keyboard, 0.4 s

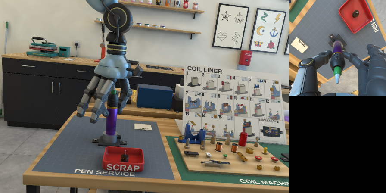R -83 216 711, 0 100 0, -63 0 -77, 31, tips 0 -28 176, 30 96 176, 0 26 178, -30 98 176. Base. Camera 334, 2 22 97, 99 -11 0

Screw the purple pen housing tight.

> z12 thumb 0 -7 0 index 0 16 -9 middle 0 7 0 ring 0 15 -9
